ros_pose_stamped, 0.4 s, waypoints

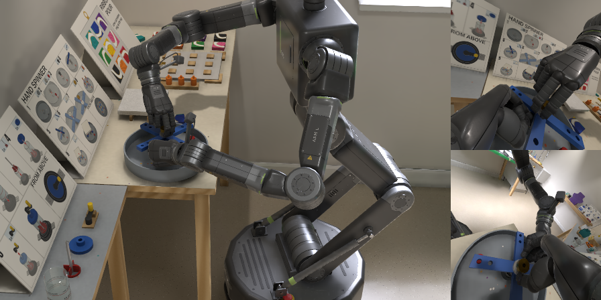R 457 51 111, 0 -1 -100, -25 97 -1, 32, tips 15 23 125, 24 70 125, 6 71 126, -10 40 65, -22 39 59. L 465 85 74, -15 -85 -50, -98 18 0, 0, tips 21 -44 80, 18 -43 122, 6 -44 74, -10 -41 66, -22 -39 60. Base. Camera 570 1677 1162, -15 -81 -57, -98 18 0
right_pose: {position: {x: 0.4573, y: 0.0515, z: 0.1108}, orientation: {x: 0.127, y: -0.992, z: 0.006, w: 0.001}}
right_gripper: {position: 0.0320}
right_thumb: {thumb_x: 0.0146, thumb_y: 0.0234, thumb_z: 0.1245}
right_index: {index_x: 0.0240, index_y: 0.0702, index_z: 0.1254}
right_middle: {middle_x: 0.0063, middle_y: 0.0706, middle_z: 0.1256}
right_ring: {ring_x: -0.0097, ring_y: 0.0397, ring_z: 0.0654}
right_little: {little_x: -0.0215, little_y: 0.0394, little_z: 0.0592}
left_pose: {position: {x: 0.4647, y: 0.0853, z: 0.0737}, orientation: {x: 0.556, y: -0.665, z: 0.321, w: 0.382}}
left_gripper: {position: 0.0000}
left_thumb: {thumb_x: 0.0210, thumb_y: -0.0443, thumb_z: 0.0804}
left_index: {index_x: 0.0182, index_y: -0.0427, index_z: 0.1217}
left_middle: {middle_x: 0.0062, middle_y: -0.0436, middle_z: 0.0743}
left_ring: {ring_x: -0.0096, ring_y: -0.0406, ring_z: 0.0663}
left_little: {little_x: -0.0222, little_y: -0.0388, little_z: 0.0598}
base: {forward: 0.0000, left: 0.0000, turn_left: 0.000}

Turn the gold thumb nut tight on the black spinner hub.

right_pose: {position: {x: 0.4581, y: 0.0534, z: 0.1112}, orientation: {x: 0.358, y: -0.934, z: 0.002, w: 0.001}}
right_gripper: {position: 0.0095}
right_thumb: {thumb_x: 0.0154, thumb_y: 0.0350, thumb_z: 0.1228}
right_index: {index_x: 0.0230, index_y: 0.0638, index_z: 0.1245}
right_middle: {middle_x: 0.0063, middle_y: 0.0641, middle_z: 0.1246}
right_ring: {ring_x: -0.0097, ring_y: 0.0403, ring_z: 0.0640}
right_little: {little_x: -0.0207, little_y: 0.0394, little_z: 0.0578}
left_pose: {position: {x: 0.4639, y: 0.0831, z: 0.0731}, orientation: {x: 0.556, y: -0.665, z: 0.320, w: 0.382}}
left_thumb: {thumb_x: 0.0206, thumb_y: -0.0444, thumb_z: 0.0805}
left_index: {index_x: 0.0182, index_y: -0.0427, index_z: 0.1229}
left_middle: {middle_x: 0.0060, middle_y: -0.0439, middle_z: 0.0744}
left_ring: {ring_x: -0.0097, ring_y: -0.0400, ring_z: 0.0667}
left_little: {little_x: -0.0223, little_y: -0.0386, little_z: 0.0595}
base: {forward: 0.0006, left: 0.0000, turn_left: 0.000}
